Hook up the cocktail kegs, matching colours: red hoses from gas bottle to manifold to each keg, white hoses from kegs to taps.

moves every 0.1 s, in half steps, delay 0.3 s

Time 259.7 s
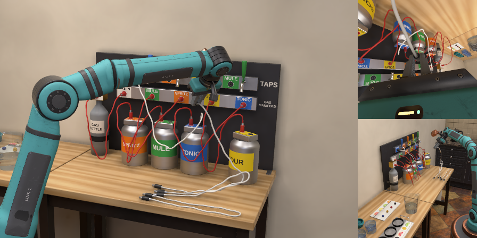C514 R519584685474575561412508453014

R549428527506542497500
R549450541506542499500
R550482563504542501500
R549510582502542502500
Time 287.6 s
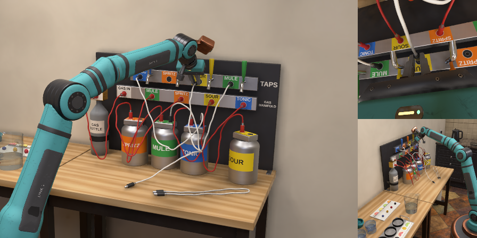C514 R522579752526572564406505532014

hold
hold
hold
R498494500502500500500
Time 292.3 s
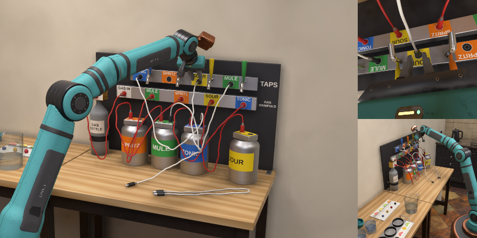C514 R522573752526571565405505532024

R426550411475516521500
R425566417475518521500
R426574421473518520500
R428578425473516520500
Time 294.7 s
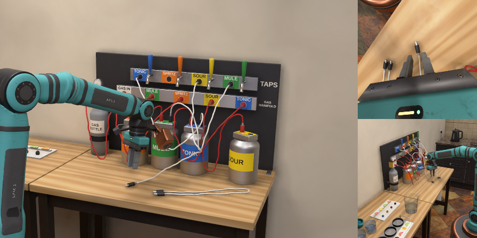C514 R459655688488599491437500577024

hold
hold
R498500500
R498516498498500502500
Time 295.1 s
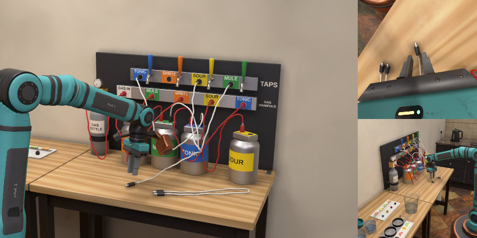C514 R459659688488599491437500577024

R496536497
R498548498498500502500
R498548498
R498538498
R498528498
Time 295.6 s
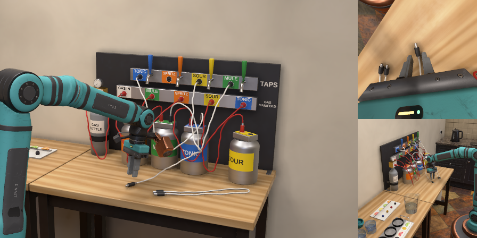C514 R459662688487599490437500577024

R498516500
R498510500
hold
R498500498
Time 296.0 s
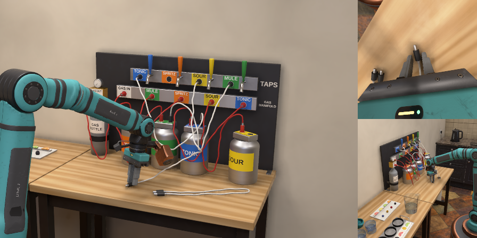C514 R459670688487599489437500577024

hold
hold
R498498498500500500476
hold
hold
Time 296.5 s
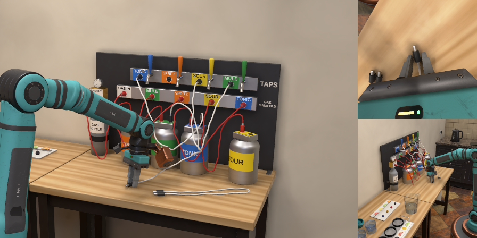C514 R459672688487599489436500577024

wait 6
R498500500
hold
hold
R498476500
R496450497
R491418495506498501500
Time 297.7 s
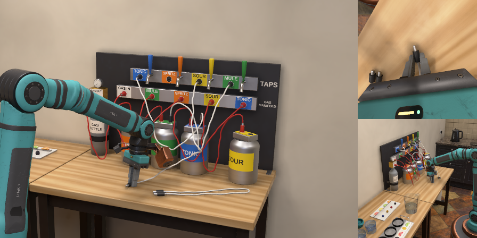C514 R459672688487599489437500577015

R483402490510494499500
R476390487516490498500
R470384484521488497500
R468380483527484498500
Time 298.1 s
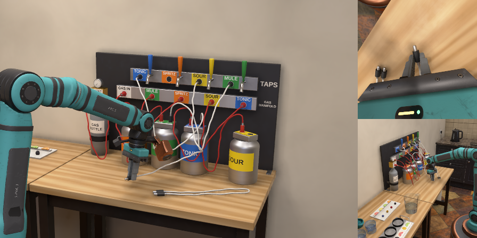C514 R459665688487599490436499577015

R472380484529482498500
R480382487533480496500
R493384489535480497500
R515394494537480495500
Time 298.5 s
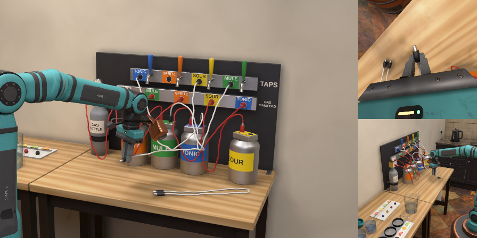C514 R454642685489599503430490570015

R536404501537480495500
R563418511537480493500
R583430516537480493500
R600442520538482491500
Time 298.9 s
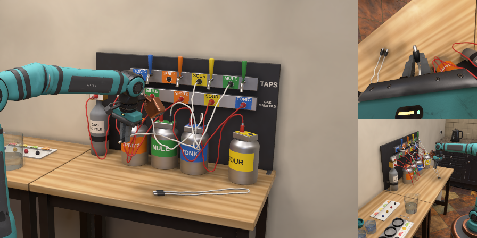C514 R454622684490597523421478557015

R608448523536482491500
R614456524534484491500
R615460526534484491500
R615466526534486491500
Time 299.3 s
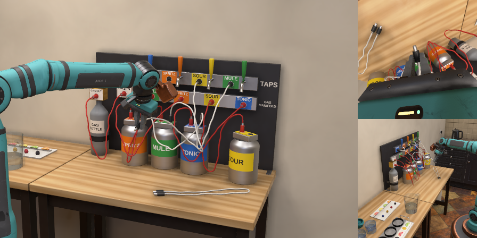C514 R469610687490590543414470541015

R615468526532486488500
R615472526532486488500
R617474526532486488500
R617476526532488490500
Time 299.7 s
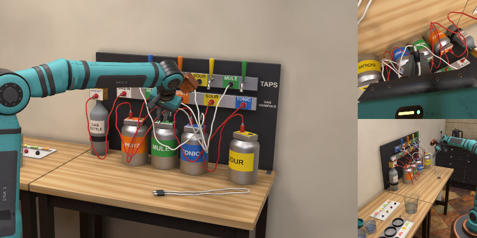C514 R488604691489581558409469527015

R618478524532488490500
R615478526532488488500
R618482524532488488500
R617484526532488488500
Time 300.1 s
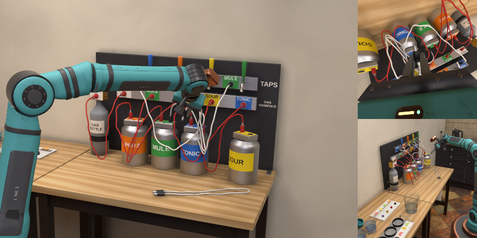C514 R512599697489568573405472511015

R618486524532488488500
R617488526534490487500
R616492524534490487500
R616498524534490487500
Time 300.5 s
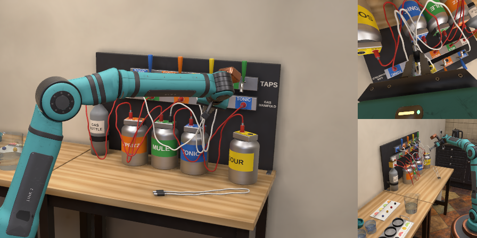C514 R534596701487554583402478499015

R616504524534490487500
R612516524536490487500
R604530523534490489500
R583550516528492490500
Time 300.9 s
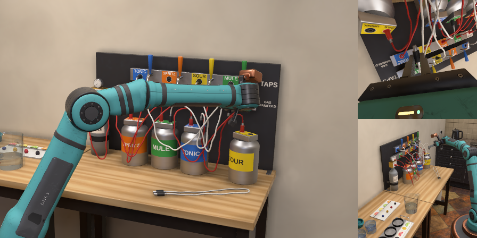C514 R553595705485539591401487490015

R557562512519494493500
R527564506
R508556501
R498536500
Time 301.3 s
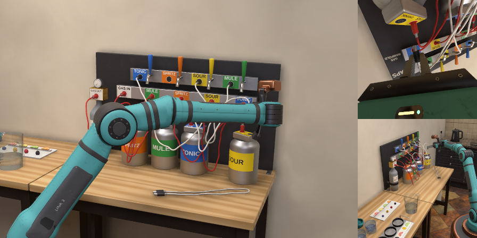C514 R574602709482521596402499481015

hold
hold
hold
hold
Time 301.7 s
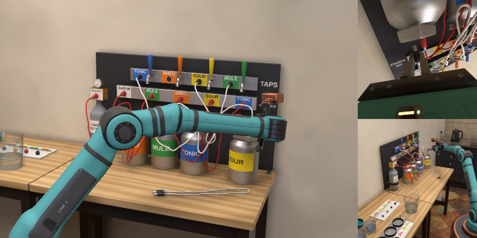C514 R576611710481518597402500481015

R496502497
R496506497
R496512497
R498514500
R498516500498500498500
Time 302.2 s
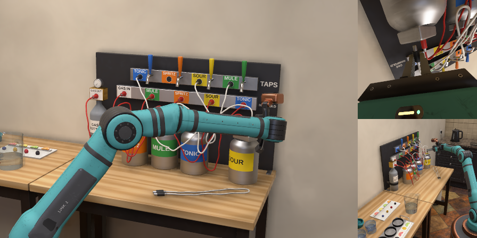C514 R576612710481518596402500481015

R498518500
R500528500494500499500
R502538500490500501500
R502538500488500500500
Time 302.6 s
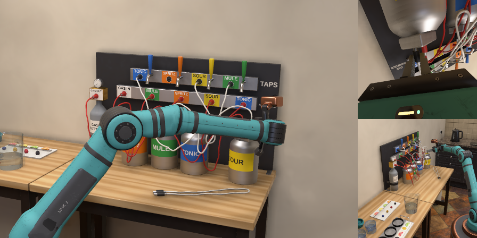C514 R576615710481518596402500481015

R502538500
R502532500494500501500
R502530500498500502500
R502530500494500501500
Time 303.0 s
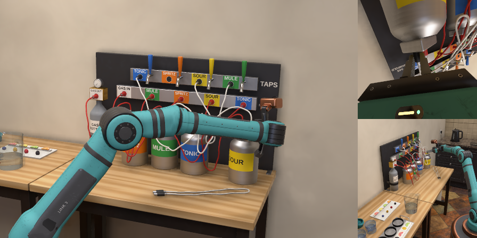C514 R576617710481520596402500481015

R502528500490502499500
R500520500490502499500
R500510500496502499500
R498502498500500500500
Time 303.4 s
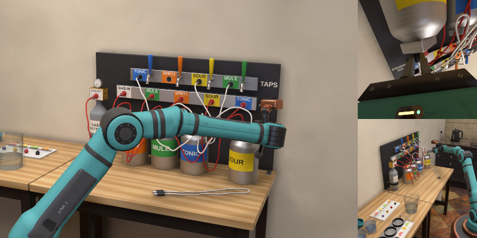C514 R576617710481518597402500480015

R498496498
R498494498500500498500
hold
hold
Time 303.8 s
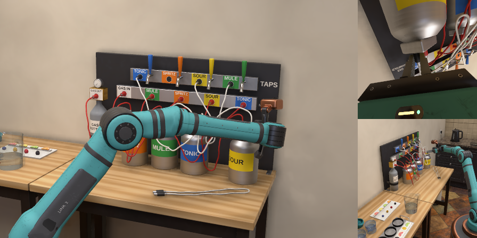C514 R576617710481518597402500481015

R496494497500500500500
hold
hold
hold
R496496497
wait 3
R498496498500500500510
hold
hold
R501494482
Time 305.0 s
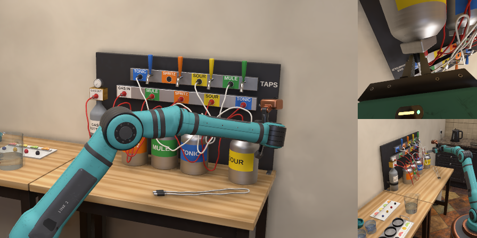C514 R576617710481518596402500481015

R506488458
R506482430501500496500
R497482409497496494500
R468488409491488489500
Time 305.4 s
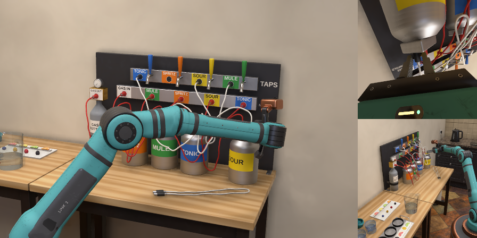C514 R576617709481518596402500481025

R436498420486480482500
R412508439483472477500
R406514453481468475500
R407518461481464475500
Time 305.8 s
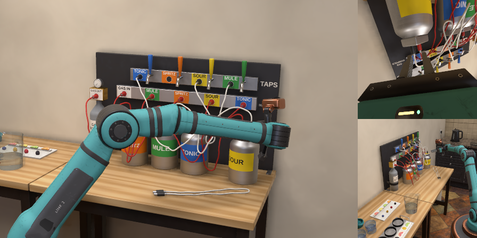C514 R574615694478522595403504477025

R410520467483464477500
R411520469483462479500
R413520472483462479500
R413522474483460479500
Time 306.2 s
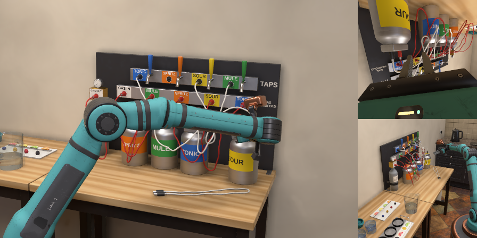C514 R557618685465536586411515458025

R414524476483460479500
R414524476483462479500
R419524475482462481500
R418524477482460481500
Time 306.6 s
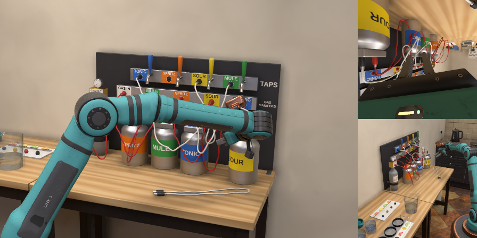C514 R542622681452550572425520437025

R423524475482460481500
R422526477482460481500
R422526477484460484500
R426530478484460486500
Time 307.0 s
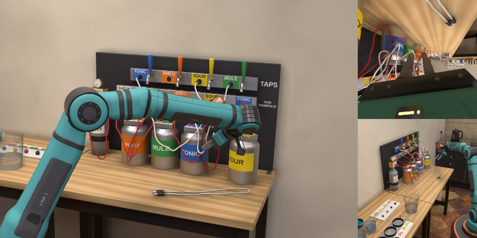C514 R528627677444563554445520419025

R429530476484460486500
R431534476482462485500
R431536476484460486500
R435542477484460486500
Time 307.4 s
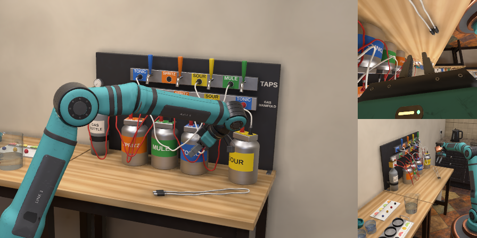C514 R514633673440573533468516407025

R438550479484460488500
R444560480483464490500
R456572484487470492500
R471576488491480495500
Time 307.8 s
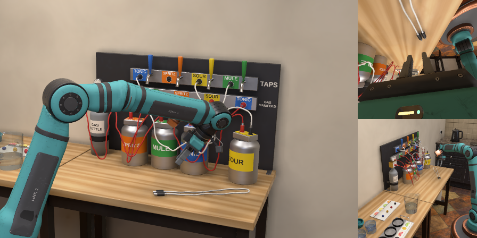C514 R502640669442581510494508401025

R487568494
R494548497
R498524498
hold
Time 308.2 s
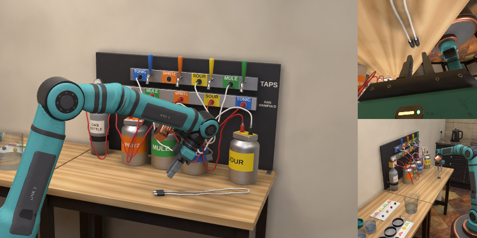C514 R495654666445584494511500401025

hold
hold
hold
R503512494500500502500
R505528491499500504500
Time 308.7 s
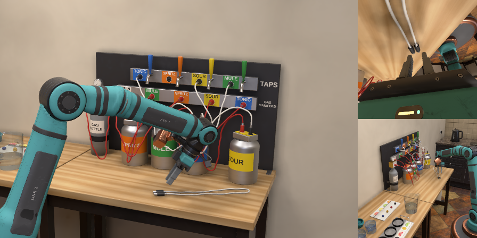C514 R495658666446584494511500401025

R508540487499498504500
R506540489499498504500
R503534490
R501530496
R498522498
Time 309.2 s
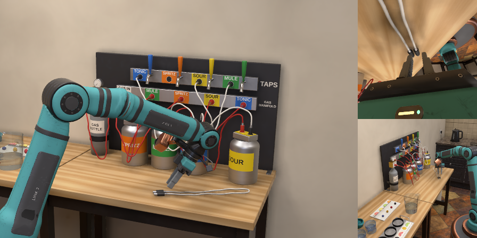C514 R496663665444583493511500401025

R498516498
R499508490
R500502484
R499498478
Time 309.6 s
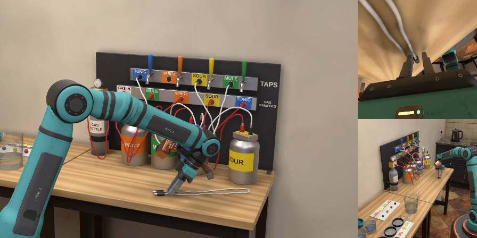C514 R497669664443582493512500401025

R497498475
R497498479
R496498487
R496498499
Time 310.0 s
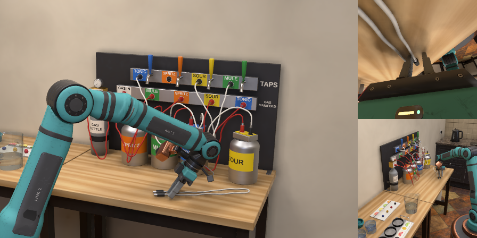C514 R497670662443582493512500401025

R495498507
hold
hold
hold
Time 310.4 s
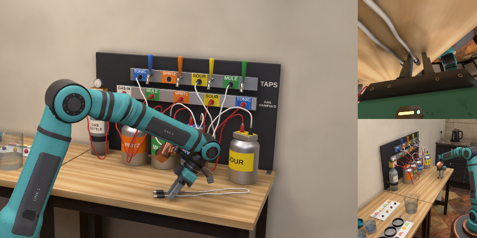C514 R496670660443582493512500401025

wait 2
R490498501502492500500
R480498499502484500500
R472498498
R469498494
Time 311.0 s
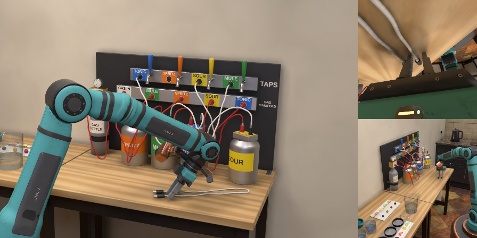C514 R496671661443582493512500401025

R471498494
R475498494
R484498496
R492498497
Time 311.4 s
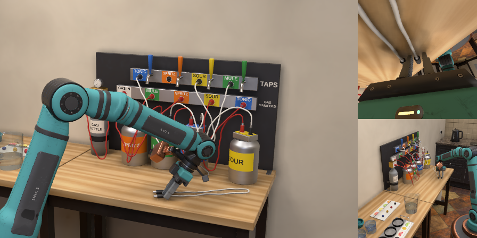C514 R492671661444582489519500402025

hold
hold
R498498498500500500476
hold
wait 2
